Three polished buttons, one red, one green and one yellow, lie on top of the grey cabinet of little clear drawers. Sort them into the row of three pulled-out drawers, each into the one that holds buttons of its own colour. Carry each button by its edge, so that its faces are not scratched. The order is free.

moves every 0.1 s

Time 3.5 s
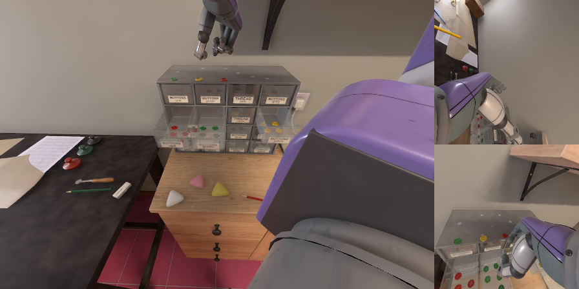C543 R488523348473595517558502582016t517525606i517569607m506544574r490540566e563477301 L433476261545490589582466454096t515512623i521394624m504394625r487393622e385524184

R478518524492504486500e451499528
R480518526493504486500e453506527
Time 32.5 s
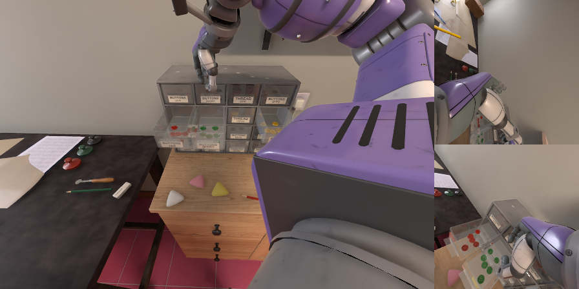C543 R486538343500600500460500592019t517523607i517570607m506544574r490541566e570509321 L433476260545490589582466454096t515512623i521394624m504394625r487393622e385524184

hold
hold
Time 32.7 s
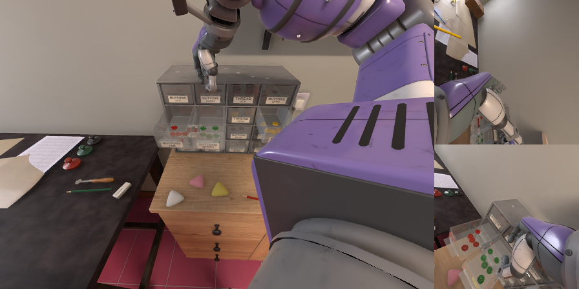C543 R486538343500600500460500592019t517523607i517570607m506544574r490541566e570509321 L433476260545490589582466454096t515512623i521394624m504394625r487393622e385524184

done
